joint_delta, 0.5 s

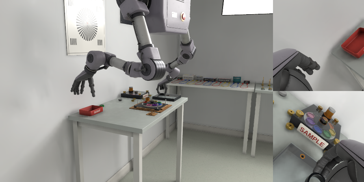R joints 0 44 56 81 -40 -55, 379 -606 41, 0 0 -100, 99 17 0, 35, tips 15 21 124, 23 70 125, 5 71 124, -11 40 64, -27 38 57. L joints -30 4 133 2 -66 3, 310 280 190, 0 0 -100, -100 0 0, 96, tips 15 12 123, 26 -105 124, 5 -107 125, -16 -106 122, -40 -102 103. Torso joints 653. Base. Camera -664 1054 434, 61 -77 -19, -78 -63 0

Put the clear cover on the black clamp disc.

R386532681419537682484t506549477i498474491m500475490r500500496l500500497 L500500500500500500500t500500500m500500500r500500500 B500500500
